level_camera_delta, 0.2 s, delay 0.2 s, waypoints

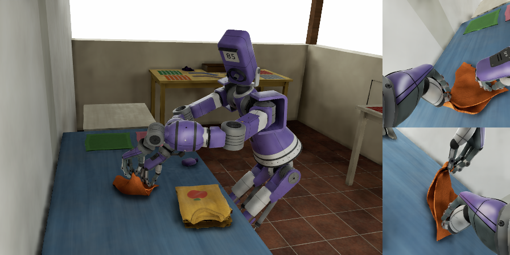R -145 736 1357, -7 100 -4, -89 -8 -45, 0, tips 15 42 123, 21 56 125, 4 56 125, -12 57 122. L -200 637 1251, 0 100 0, 91 0 -41, 0, tips 15 -43 122, 21 -57 125, 4 -59 125, -12 -54 122. Base. Camera 1560, 1 32 95, 100 -5 0

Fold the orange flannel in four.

R501489500500485500517t500489501i500506500m500506501r500506500 L500499500500501499499t502480490i499513494m500507496r500500500 B500500500
